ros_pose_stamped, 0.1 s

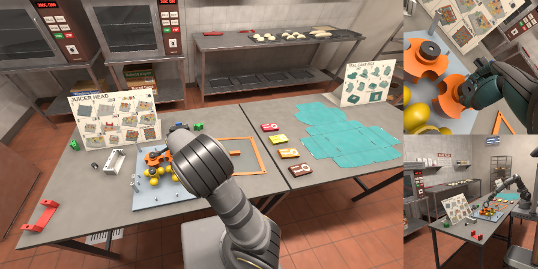R 502 189 94, -2 1 -100, 99 11 -2, 23, tips 12 21 104, 18 57 105, 3 56 105. Base. Head -12 47. Camera 17 143 713, 67 -14 -73, -20 -98 0
pose: {position: {x: 0.5019, y: 0.1888, z: 0.0938}, orientation: {x: -0.667, y: -0.745, z: 0.002, w: 0.012}}
gripper: {position: 0.0231}
thumb: {thumb_x: 0.0124, thumb_y: 0.0208, thumb_z: 0.1037}
index: {index_x: 0.0182, index_y: 0.0574, index_z: 0.1052}
middle: {middle_x: 0.0028, middle_y: 0.0556, middle_z: 0.1048}
base: {forward: 0.0000, left: 0.0000, turn_left: 0.000}
head: {pan: -0.202, tilt: 0.819}

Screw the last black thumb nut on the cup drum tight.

pose: {position: {x: 0.5022, y: 0.1903, z: 0.0951}, orientation: {x: -0.829, y: -0.559, z: 0.003, w: 0.001}}
gripper: {position: 0.0081}
thumb: {thumb_x: 0.0150, thumb_y: 0.0311, thumb_z: 0.1016}
index: {index_x: 0.0175, index_y: 0.0462, index_z: 0.1032}
middle: {middle_x: 0.0034, middle_y: 0.0513, middle_z: 0.1039}
base: {forward: -0.0001, left: 0.0000, turn_left: 0.000}
